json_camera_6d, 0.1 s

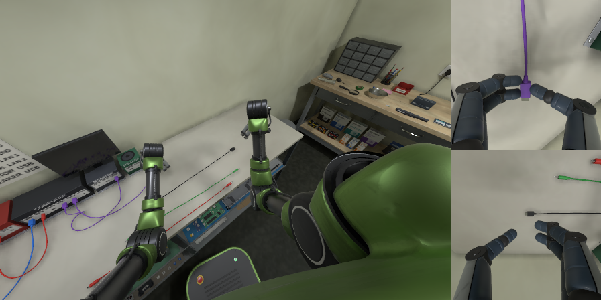R 122 -90 797, -22 46 86, -68 56 -47, 29, tips 0 -23 145, 12 22 146, -12 23 147. L -352 90 852, 4 54 84, -77 -52 37, 11, tips 0 14 129, 12 -15 130, -12 -14 131. Base. Head -24 50. Camera 1601, 0 -64 -77
{"right": {"position": [0.122, -0.090, 0.797], "rotation": [0.697, 0.691, -0.192, -0.684, 0.560, -0.468], "gripper": 0.029, "thumb": [0.000, -0.023, 0.145], "index": [0.012, 0.022, 0.146], "middle": [-0.012, 0.023, 0.147]}, "left": {"position": [-0.352, 0.090, 0.852], "rotation": [-0.640, 0.661, -0.392, -0.767, -0.525, 0.368], "gripper": 0.011, "thumb": [0.000, 0.014, 0.129], "index": [0.012, -0.015, 0.130], "middle": [-0.012, -0.014, 0.131]}, "base": [0.000, 0.000, 0.000], "head": [-0.420, 0.874]}

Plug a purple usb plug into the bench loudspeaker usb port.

{"right": {"position": [0.122, -0.090, 0.797], "rotation": [0.698, 0.690, -0.192, -0.684, 0.561, -0.467], "gripper": 0.029, "thumb": [0.000, -0.024, 0.145], "index": [0.012, 0.023, 0.146], "middle": [-0.012, 0.023, 0.146]}, "left": {"position": [-0.397, 0.059, 0.817], "rotation": [-0.707, 0.659, -0.255, -0.704, -0.624, 0.338], "gripper": 0.000, "thumb": [0.000, 0.012, 0.128], "index": [0.012, -0.011, 0.129], "middle": [-0.012, -0.011, 0.130]}, "base": [0.000, 0.000, 0.000], "head": [-0.420, 0.874]}
